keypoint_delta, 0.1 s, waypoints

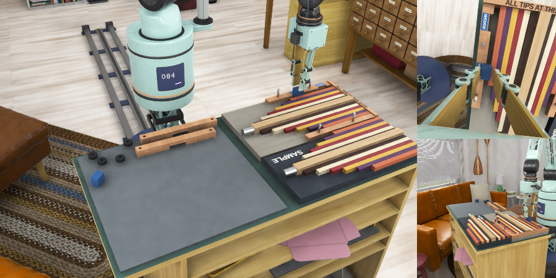R 349 832 1434, 0 100 0, 44 0 -90, 33. Camera 927, 0 61 79, 100 0 0

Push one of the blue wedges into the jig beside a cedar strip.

R502498500497500500498500500
